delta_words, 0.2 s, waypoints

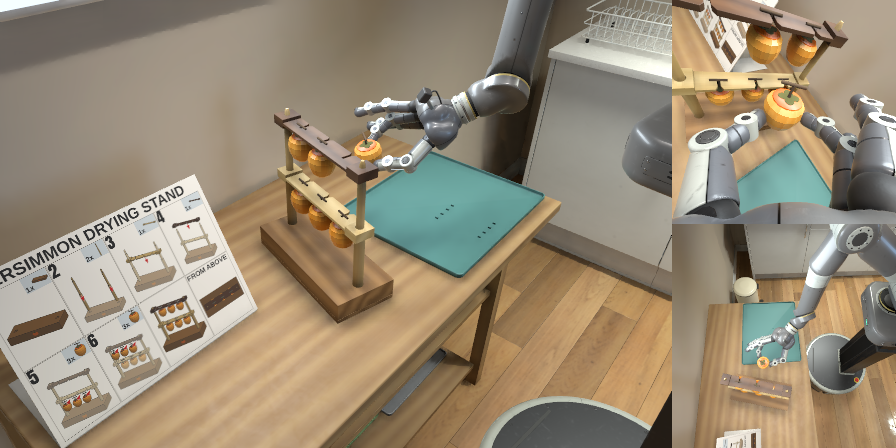R 93 560 1038, -86 51 1, -19 -34 92, 45, tips 0 -35 176, 30 94 176, 0 32 178, -30 100 175. Camera 1622, 0 58 81, 100 -1 0

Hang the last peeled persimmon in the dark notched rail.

R right 6 up 14 near 37 ccw 9 tipright 1 close 15t500508498m500488497r500500500
